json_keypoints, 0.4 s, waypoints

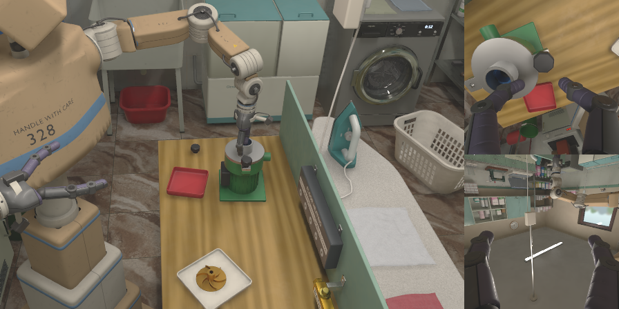R 364 -212 619, 24 97 -7, -97 24 4, 126, tips 0 -74 146, 0 74 147. L 417 437 249, 0 0 -100, 20 -98 0, 46, tips 0 31 146, 0 -31 146. Base. Camera 926 -704 1226, -34 70 -63, 88 47 5
{"right": {"points": [335.9, -328.0, 627.6, 435.0, -229.1, 616.1, 293.2, -194.3, 622.2], "thumb": [0.0, -74.4, 146.1], "index": [0.0, 73.6, 146.7]}, "left": {"points": [417.6, 436.8, 369.5, 423.5, 404.9, 249.4, 410.4, 469.2, 249.6], "thumb": [0.0, 31.3, 146.0], "index": [0.0, -30.9, 146.4]}, "base": [0.0, 0.0, 0.000]}

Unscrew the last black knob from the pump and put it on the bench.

{"right": {"points": [335.3, -327.6, 627.7, 434.4, -228.6, 616.5, 292.6, -193.9, 622.2]}, "left": {"points": [433.7, 435.2, 360.4, 436.8, 402.9, 240.3, 431.0, 468.3, 240.5], "thumb": [0.0, 31.8, 145.9], "index": [0.0, -30.9, 146.3]}}
